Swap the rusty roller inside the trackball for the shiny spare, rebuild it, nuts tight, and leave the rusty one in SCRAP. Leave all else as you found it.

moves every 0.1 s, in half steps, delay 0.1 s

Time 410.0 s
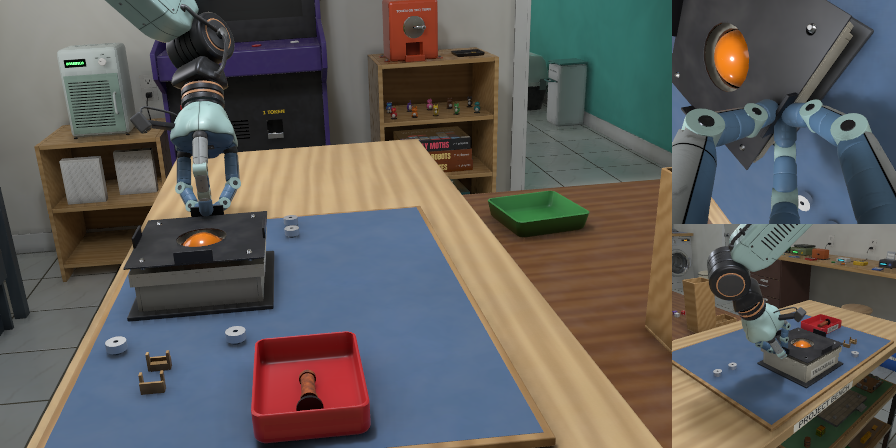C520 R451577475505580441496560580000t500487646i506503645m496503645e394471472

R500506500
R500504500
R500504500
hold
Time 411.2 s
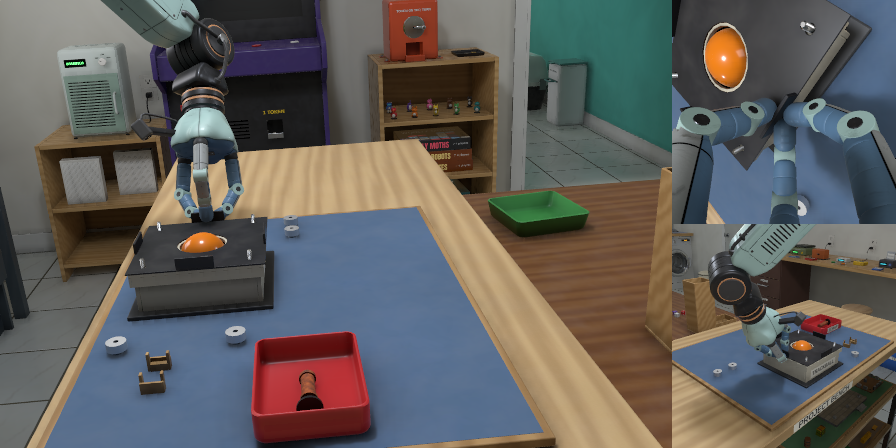C520 R451579475505580441496559580009t500484646i509505644m492506644e395472473

Rt500498501m496502501
hold
R500494502t500501500
R500484502
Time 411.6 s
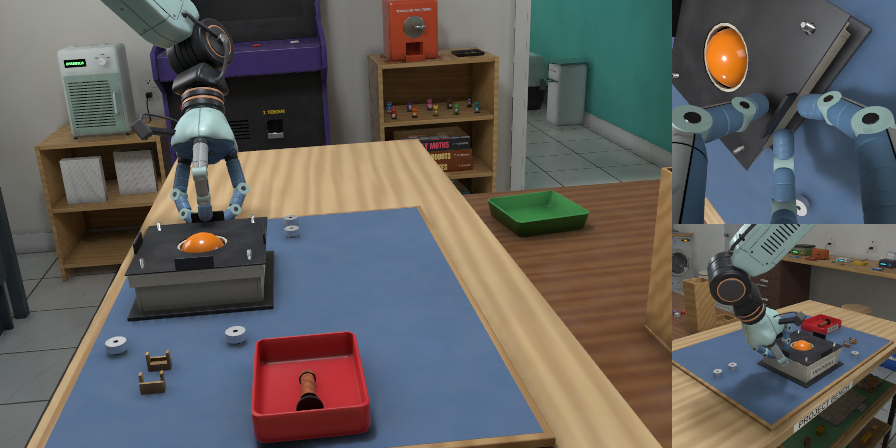C520 R451579475505580441496560580026t500478647i518510646m482510647e395472473

R499476504
R499472504
R499478504
R500490502
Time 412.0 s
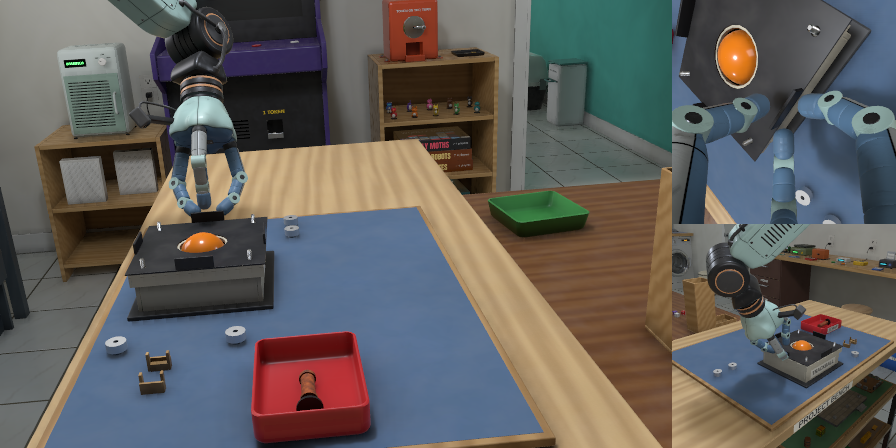C520 R451574476506580441496560580026t500479647i518510646m482510647e393470472

hold
hold
hold
R500486502t500497500i502502501m497502500
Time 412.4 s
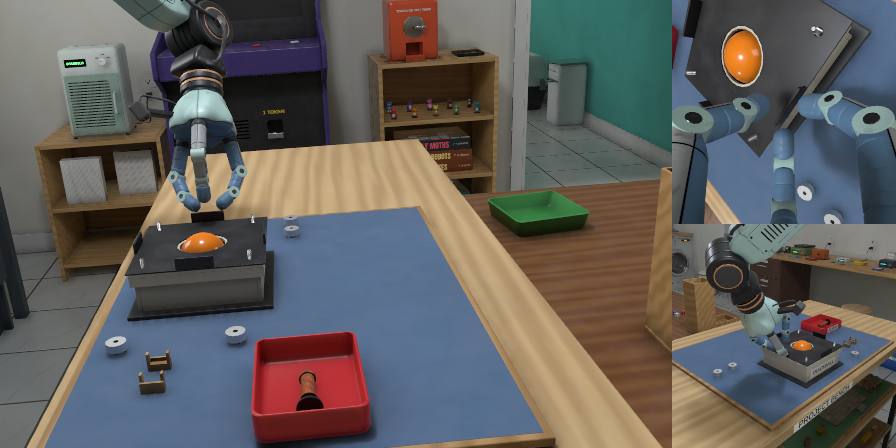C520 R451573476505580441496560580026t500479647i518510646m482510647e393469472

R504472503502500502500
R513476506508500501500i502501500
R522488511512500500500
R526496515512500502500
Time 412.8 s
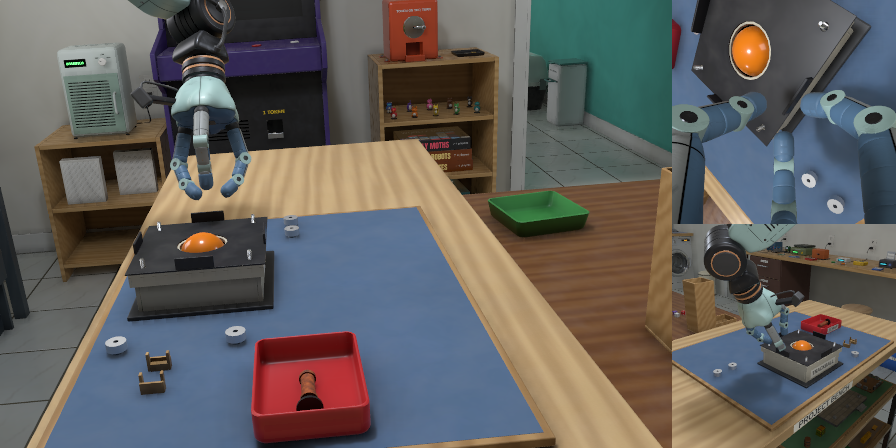C520 R453568478505583444496556583032t500476647i520512647m479512647e392468471

R526498517514500502500
R526498517514500500500
R526498515514500500500
R528500515514500500500
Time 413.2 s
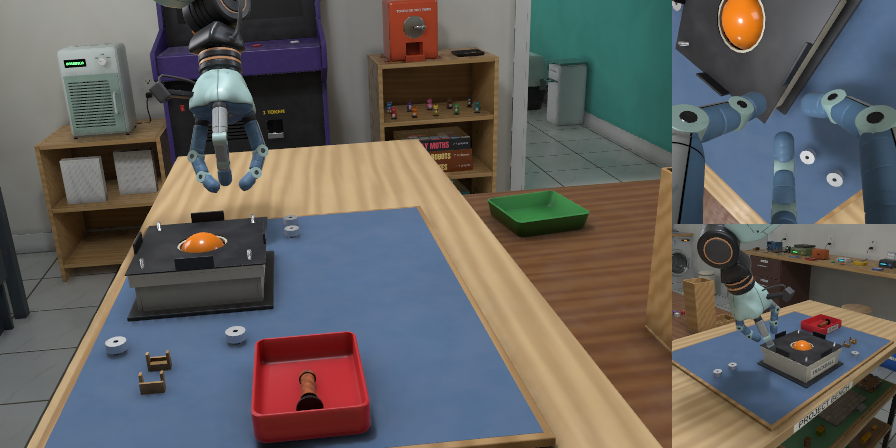C520 R459568482504588453495548588032t500476647i520512646m479512647e394469470

R531500518516500502500
R542500527524500501500
R555506533531500502500
R561524535535500504500
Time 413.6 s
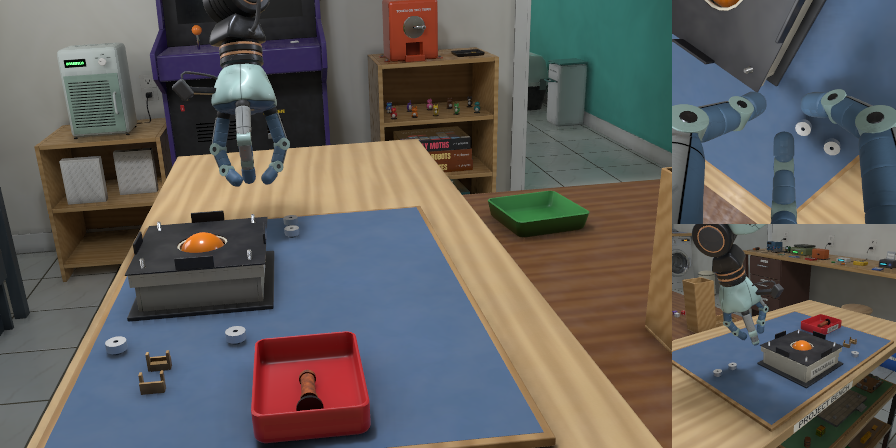C520 R467568487503594467495533594032t500476647i520512646m479512647e397471468

R554544529537500503500
R537554520536500501500
R517556508530500500500
R504550501520500499500
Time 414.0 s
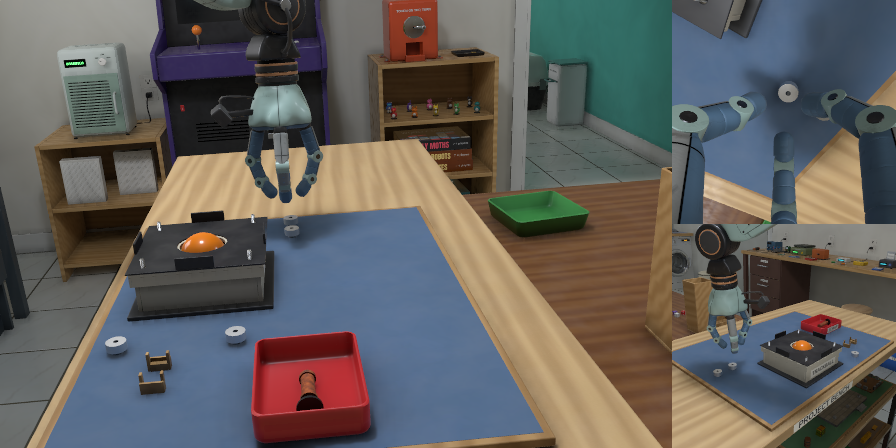C520 R476578493500600492494508600032t500476647i520512646m479512647e404479466

R502538500512500500500
R500520498
hold
R498500500
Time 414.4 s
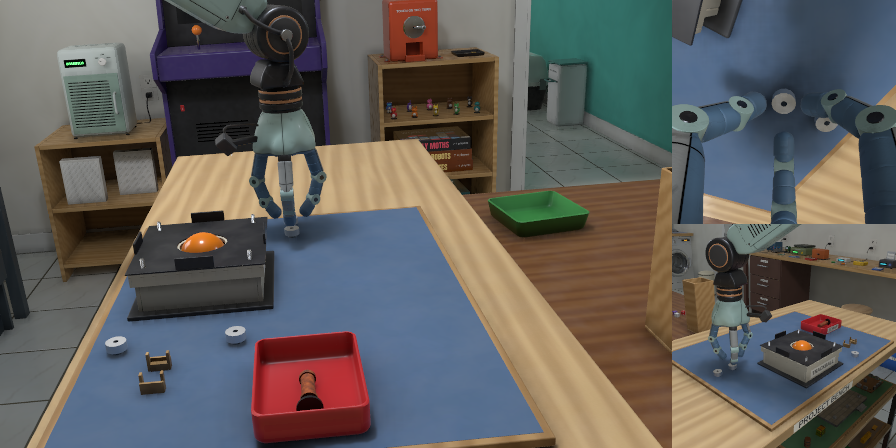C520 R477585493500600499494501600032t500476647i520512646m479512647e407481464

hold
R500502500
R500514500
R500526500
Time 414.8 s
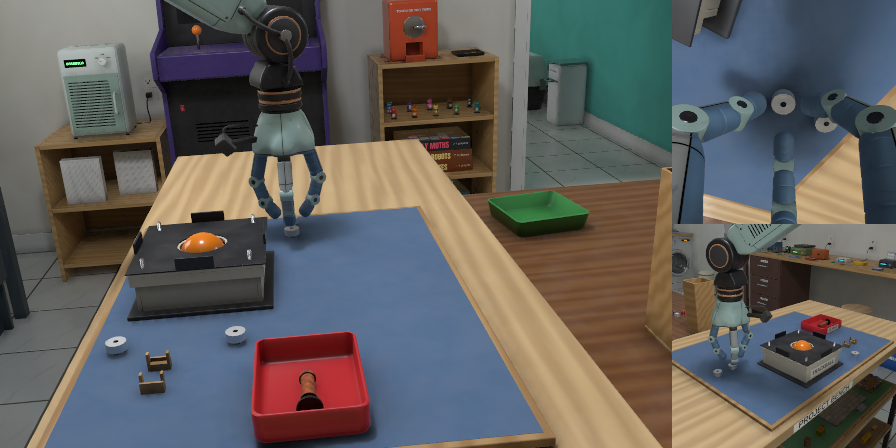C520 R477585493500600499494501600032t500476647i520512646m479512647e407481464

R500528500
R500522500
R500514500
hold
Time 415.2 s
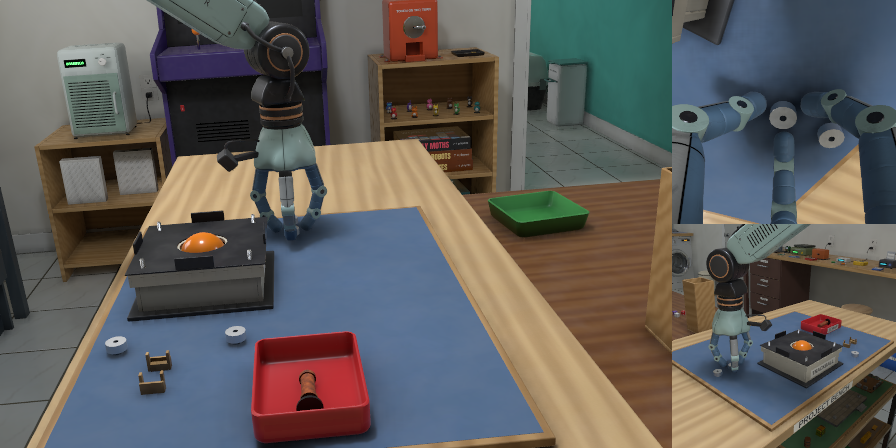C520 R477591493500600499494501600032t500476647i520512646m479512647e408483464

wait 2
Rt500505500i496498500m505497500
hold
Rt500505500i496498500m505497500
Rt500505500i496498500m505497500
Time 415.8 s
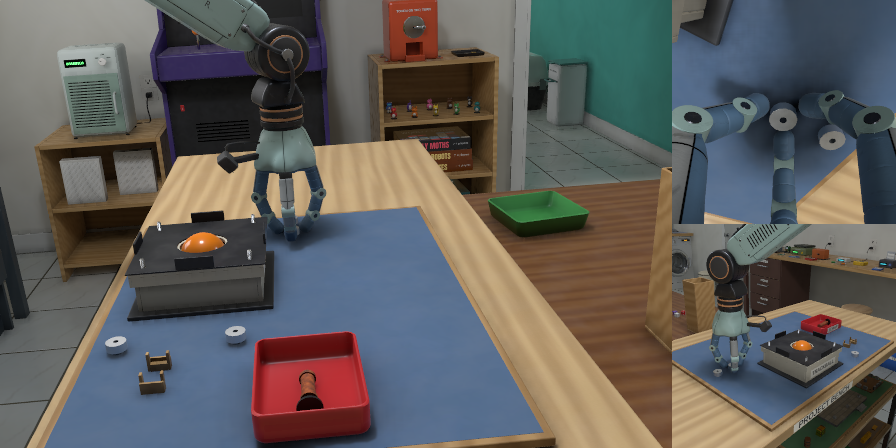C520 R477591493500600499494501600026t500479647i518511646m482510647e408484464

Rt500505500i496498500m505497500
Rt500506499i496498500m505497499
Rt500502499i499499499m503498498
Rt500505497i495496497m507496496
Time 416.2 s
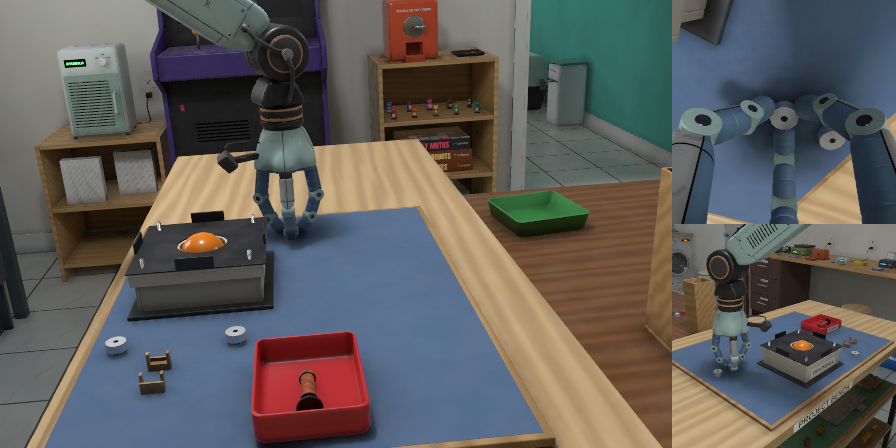C520 R477591493500600499494501600018t500484647i515509647m485509648e408484464

Rt500508496i490494495m511493494
Rt500510495i489494494m512492493
R500490500500498500500t500509496
R500472500500494500500m511493494
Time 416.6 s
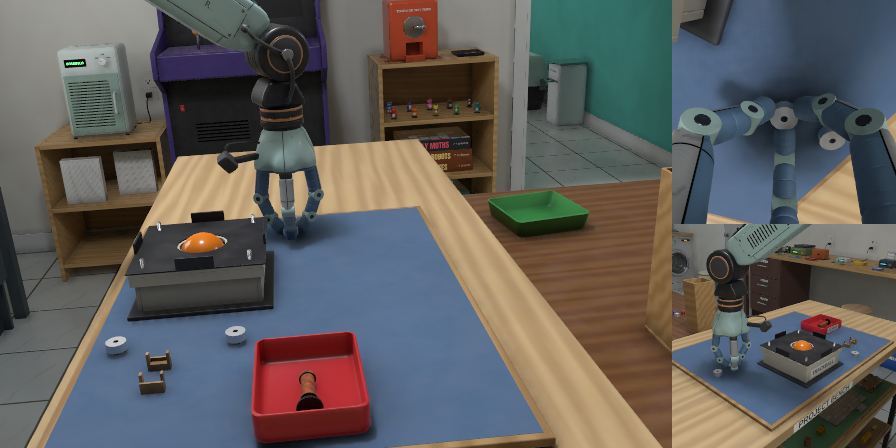C520 R477591493500600499494501600016t500484647i514508646m487508647e408484464

R500450500500472500500t500508497i492495496m509494495
R500428500500434500500t500506497i494496497m507494496
R495418491500410500500
R487422473500402500500t500508496i493495496m509494495
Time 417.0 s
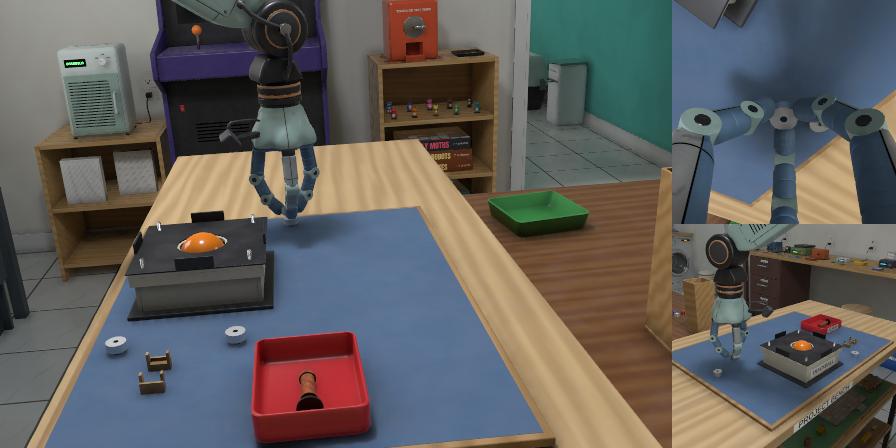C520 R477581493500600499470501595016t500484647i514508646m487508647e405479463

R483440460500410500500t500509496i491495496m510494495
R480466452500424500500t500510496i490494495m511493494
R480486456500438500500
R483496464498452500500t500509496
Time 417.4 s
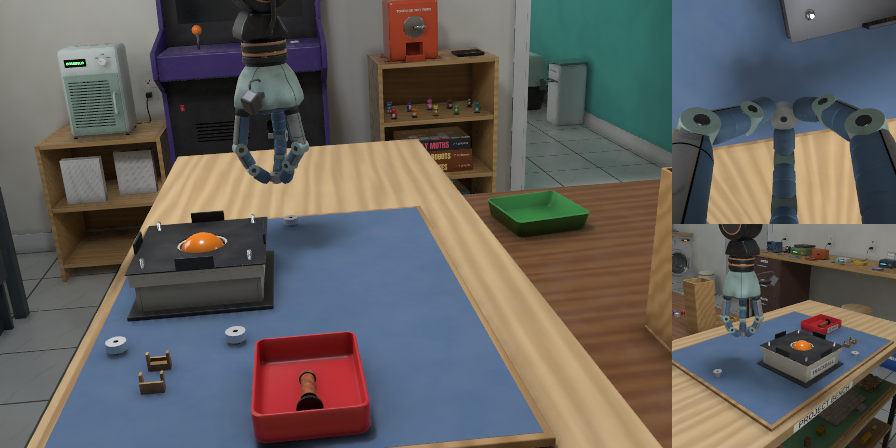C520 R473568486501600500417501556016t500484646i514508646m487508647e399469458

R486498468498460500500
R486500470500464502500t500508496i492494496m509493495
R488502471500464500500t500507497i494495497m507494496
R488502471500464500500
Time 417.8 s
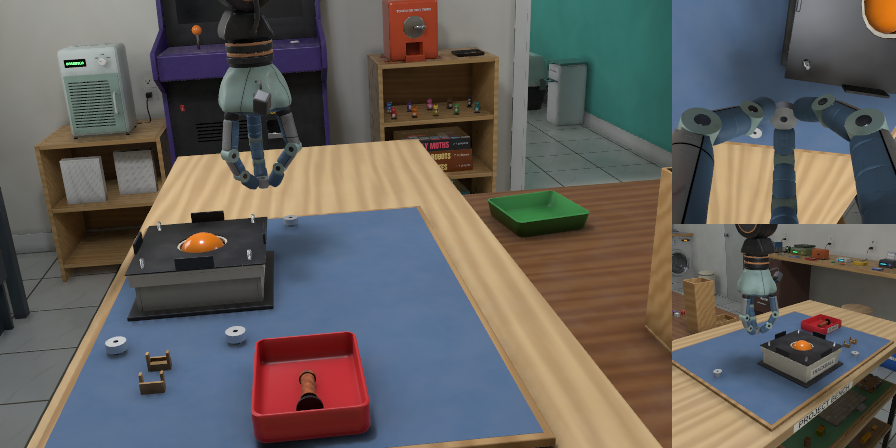C520 R470567478500600500403500526016t500484647i514508646m487508647e396465454

R487504473498466500500
R489508475498466500500t500507497
R494508481500474500500
R497504490500488500500
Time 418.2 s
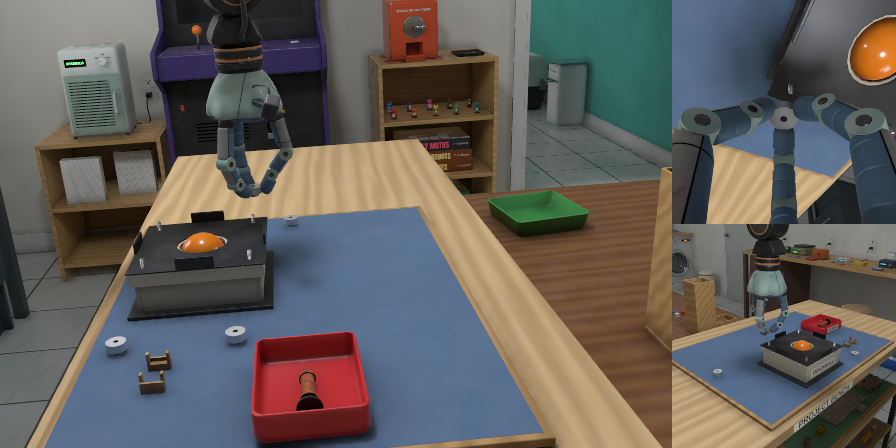C520 R467568472500600499400500499016t500484647i514508646m486508647e394463452

hold
hold
R498506502
R498514502
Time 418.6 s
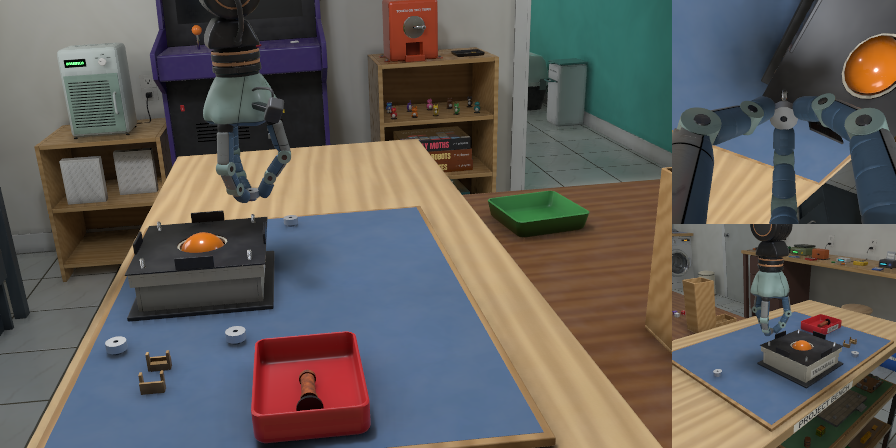C520 R467569471500600499400500494016t500484647i514508646m486508647e394462451

R498518500
R498518500
R498514500
R500510502
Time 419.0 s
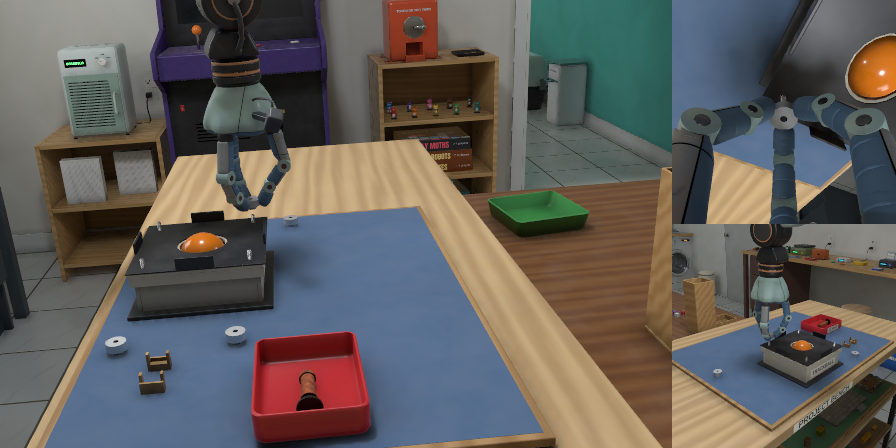C520 R466572471500600499400500494016t500484647i514508646m486508647e395463451

R502506502
R500504500
R500504498
R500504500
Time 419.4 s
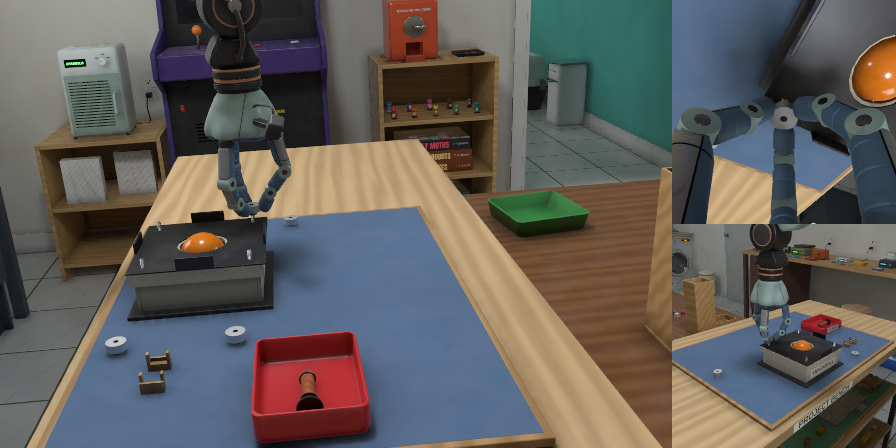C520 R466574471500600499400500494016t500484647i514508646m486508647e396464452

R500506500
R500508500
R500508500
R500508500500508500500
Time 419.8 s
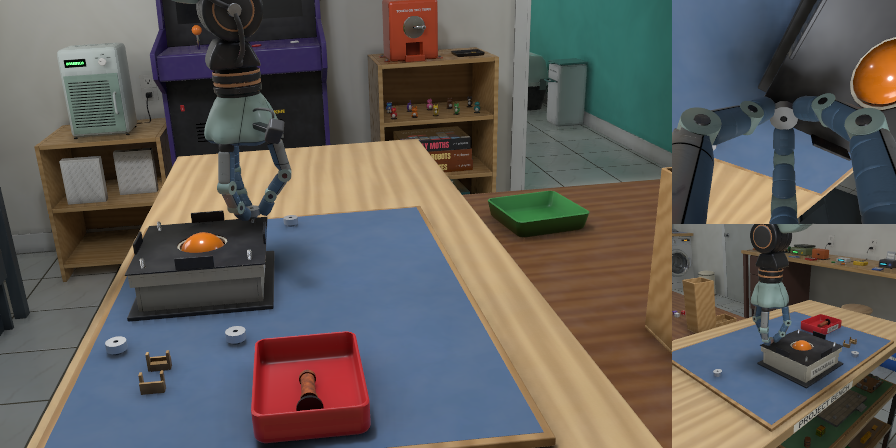C520 R466575471500600499400500494016t500484647i514508646m486508647e396465452

R500504500500546500500
R500502500502588500500i492496496
R500502500502606500500t500509496i491496495m508493496
R498500500500610500500i490495495m509492495
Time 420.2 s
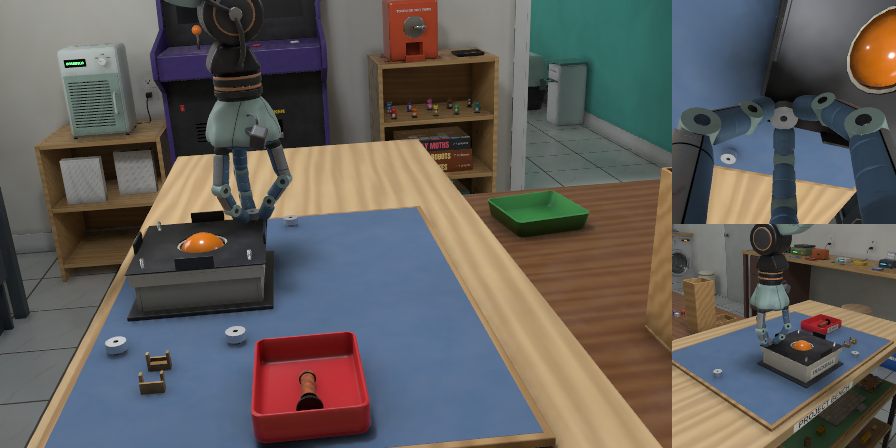C520 R466576471500600500404501528016t500484647i515508646m487508646e397465452

R498502500500610500500t500510496
R498502500500610500500
R498500500502610502500
R500502500502612502500t500510495
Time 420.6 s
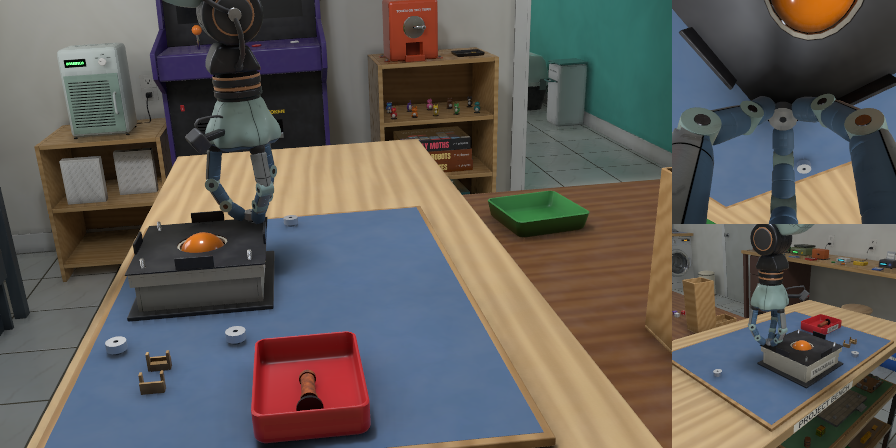C520 R466576471501600499456501590016t500483647i514508646m486507647e396465452

R500502500500612500500
R498500500500610500500
R498500500500610500500
R498500500502610500500
